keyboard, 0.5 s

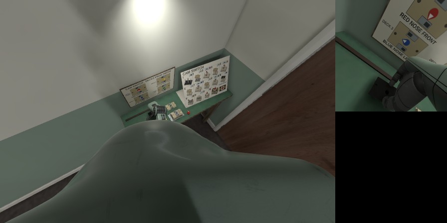R -127 920 458, 0 100 2, -48 -2 88, 19, tips 19 31 149, 20 84 150, 8 54 76, -13 51 67. Camera 965, 0 89 45, 100 0 0

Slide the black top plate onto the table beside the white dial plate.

> a13 f17 s9 q1 x15
